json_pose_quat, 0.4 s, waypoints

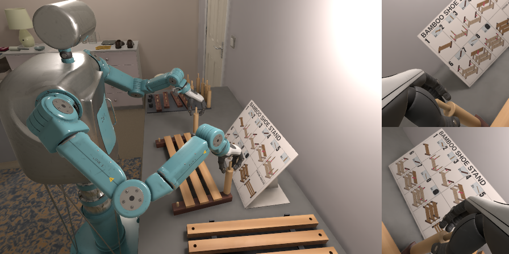R 583 -235 176, 2 -1 -100, 94 35 2, 31, tips 14 24 124, 21 68 125, 4 71 125. L 547 188 178, -1 -2 -100, -99 14 1, 33, tips 15 -22 124, 21 -70 125, 3 -70 125. Base. Camera 326 -810 767, 16 82 -55, 98 -19 0
{"right": {"position": [0.583, -0.235, 0.176], "rotation": [0.012, 0.571, 0.821, 0.002], "gripper": 0.031, "thumb": [0.014, 0.024, 0.124], "index": [0.021, 0.068, 0.125], "middle": [0.004, 0.071, 0.125]}, "left": {"position": [0.547, 0.188, 0.178], "rotation": [0.012, 0.657, -0.754, 0.006], "gripper": 0.033, "thumb": [0.015, -0.022, 0.124], "index": [0.021, -0.070, 0.125], "middle": [0.003, -0.070, 0.125]}, "base": [0.000, 0.000, 0.000]}

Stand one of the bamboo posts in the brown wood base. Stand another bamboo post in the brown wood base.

{"right": {"position": [0.585, -0.241, 0.190], "rotation": [0.000, 0.571, 0.821, -0.001], "gripper": 0.034, "thumb": [0.014, 0.022, 0.124], "index": [0.021, 0.072, 0.125], "middle": [0.004, 0.072, 0.125]}, "left": {"position": [0.545, 0.187, 0.191], "rotation": [0.003, 0.656, -0.754, 0.000], "gripper": 0.035, "index": [0.021, -0.072, 0.125], "middle": [0.004, -0.071, 0.125]}}
